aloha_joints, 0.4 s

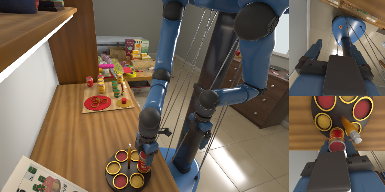R joints -51 29 65 0 -94 48, 413 191 92, 0 0 -100, 4 -100 0, 49. L joints 0 -46 143 0 -97 0, 166 216 131, 0 0 -100, 0 -100 0, 94. Torso joints 807. Base. Camera 629 516 645, -42 -74 -53, -89 45 8
[0.005, -0.801, 2.495, 0.000, -1.694, -0.003, 1.00, -0.884, 0.500, 1.142, 0.001, -1.640, 0.844, 0.52, 0.807, 0.000, 0.000, 0.000]

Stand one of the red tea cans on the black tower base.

[0.006, -0.800, 2.494, 0.000, -1.694, -0.004, 1.00, -0.883, 0.503, 1.111, 0.001, -1.614, 0.843, 0.66, 0.807, 0.000, 0.000, 0.000]
